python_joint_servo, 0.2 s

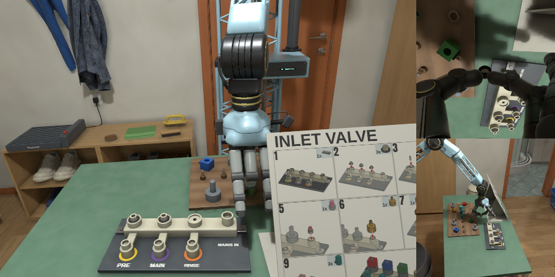R joints -2 46 -8 93 11 40 -19, 789 -41 99, 3 1 -100, 99 12 3, 7, tips 0 -17 158, 30 101 173, 0 13 160, -30 110 169. Torso joints 555. Base. Camera 1335 -63 458, -90 -10 -42, -9 99 -6
arm.servo_j([-0.039, 0.798, -0.144, 1.630, 0.184, 0.696, -0.326])
arm.gripper.move(0.007)
arm.move_thumb(0.000, -0.017, 0.158)
arm.move_index(0.030, 0.101, 0.173)
arm.move_middle(0.000, 0.013, 0.160)
arm.move_ring(-0.030, 0.110, 0.169)
torso.move(0.555)
base.move(0.000, 0.000, 0.000)

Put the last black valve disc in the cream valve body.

arm.servo_j([0.020, 0.841, -0.147, 1.534, 0.182, 0.743, -0.374])
arm.gripper.move(0.000)
arm.move_thumb(0.000, -0.014, 0.157)
arm.move_index(0.030, 0.100, 0.174)
arm.move_middle(0.000, 0.010, 0.158)
arm.move_ring(-0.030, 0.111, 0.168)
